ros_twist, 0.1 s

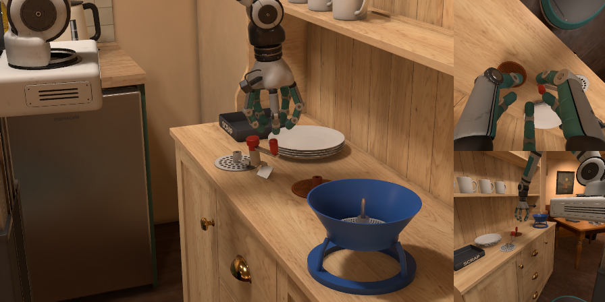R 536 15 167, 9 4 -100, 15 99 5, 47, tips 0 -32 146, 30 -10 146, 19 26 146, -18 25 146, -30 -10 146. Base. Camera 162 -1490 666, 16 93 -34, 98 -18 -3

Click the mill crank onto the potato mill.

twist: {linear: {x: -0.050, y: 0.258, z: -0.076}, angular: {x: 0.00, y: 0.00, z: 0.00}}
gripper: {position: 0.048}
thumb: {thumb_x: 0.000, thumb_y: 0.000, thumb_z: 0.000}
index: {index_x: 0.000, index_y: 0.000, index_z: 0.000}
middle: {middle_x: 0.000, middle_y: 0.000, middle_z: 0.000}
ring: {ring_x: 0.000, ring_y: 0.000, ring_z: 0.000}
little: {little_x: 0.000, little_y: 0.000, little_z: 0.000}
cmd_vel: {linear: {x: 0.000, y: 0.000}, angular: {z: 0.00}}
